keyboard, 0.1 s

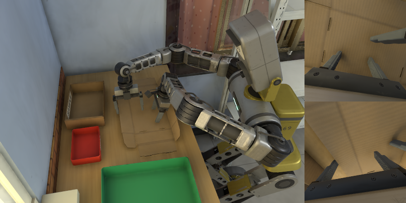R -119 910 907, 10 96 -25, 99 -7 13, 110. L 8 924 890, -29 96 -6, -19 0 98, 80. Base. Camera 940, -1 69 73, 100 1 0

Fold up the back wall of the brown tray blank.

R> d1 r7 l1 x1
